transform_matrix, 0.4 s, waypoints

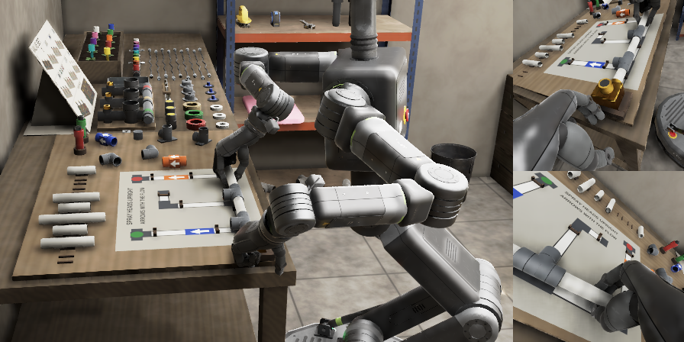R 306 181 888, 0 0 -100, 92 38 0, 0, tips 16 43 121, 23 56 125, 6 53 123, -10 40 59, -21 40 54. L 114 546 888, -11 -32 -94, -94 33 0, 44, tips 15 -17 124, 24 -76 125, 7 -76 125, -10 -40 66, -21 -39 60. Base. Camera -189 1686 1571, 25 -89 -38, -96 -28 2
right matrix: -0.382 0.924 0.000 0.306 0.924 0.382 0.003 0.181 0.003 0.001 -1.000 0.888; gripper: 0.000; thumb: 0.016 0.043 0.121; index: 0.023 0.056 0.125; middle: 0.006 0.053 0.123; ring: -0.010 0.040 0.059; little: -0.021 0.040 0.054
left matrix: -0.314 -0.943 -0.113 0.114 -0.887 0.334 -0.320 0.546 0.339 -0.001 -0.941 0.888; gripper: 0.044; thumb: 0.015 -0.017 0.124; index: 0.024 -0.076 0.125; middle: 0.007 -0.076 0.125; ring: -0.010 -0.040 0.066; little: -0.021 -0.039 0.060
base: 0.000 0.000 0.000

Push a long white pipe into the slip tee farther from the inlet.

right matrix: -0.395 0.919 0.006 0.307 0.919 0.395 -0.011 0.177 -0.013 0.001 -1.000 0.902; gripper: 0.002; thumb: 0.015 0.038 0.123; index: 0.024 0.057 0.126; middle: 0.006 0.055 0.124; ring: -0.010 0.041 0.059; little: -0.021 0.040 0.053
left matrix: -0.315 -0.943 -0.112 0.115 -0.886 0.334 -0.320 0.545 0.339 -0.001 -0.941 0.889; thumb: 0.015 -0.018 0.124
